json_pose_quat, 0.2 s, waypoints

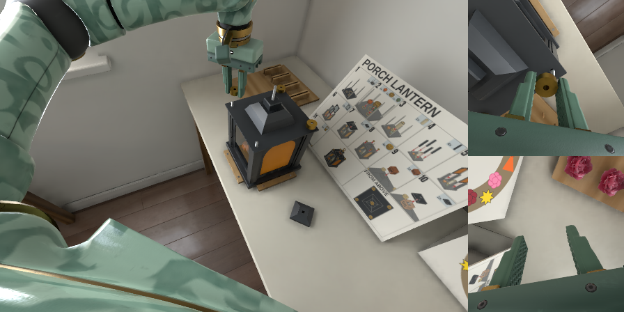R 300 -371 201, 0 0 -100, -99 12 0, 48. L 534 197 251, -1 -1 -100, 6 100 -1, 25. Base. Head 24 55. Camera 143 27 574, 52 23 -82, 40 -92 0
{"right": {"position": [0.300, -0.371, 0.201], "rotation": [0.003, -0.662, 0.749, -0.001], "gripper": 0.048}, "left": {"position": [0.534, 0.197, 0.251], "rotation": [0.002, -0.030, -1.000, 0.006], "gripper": 0.025}, "base": [0.000, 0.000, 0.000], "head": [0.413, 0.964]}

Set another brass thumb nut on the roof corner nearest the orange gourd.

{"right": {"position": [0.300, -0.370, 0.201]}, "left": {"rotation": [0.003, -0.030, -1.000, 0.006], "gripper": 0.012}, "base": [-0.001, -0.002, 0.005], "head": [0.413, 0.962]}
